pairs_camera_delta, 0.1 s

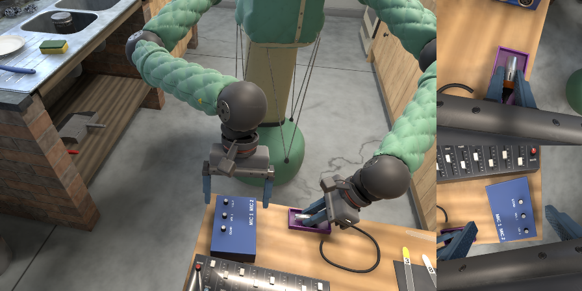R 38 112 627, -2 87 50, -100 -6 7, 110. L 221 176 733, -55 54 64, 13 -70 70, 18. Camera 665, -1 -71 -70

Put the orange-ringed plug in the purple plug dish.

R: position x=-1 y=-2 z=-1 rotation rx=+0.1 ry=+0.0 rz=+0.0 | L: position x=-1 y=+1 z=+1 grip=-18
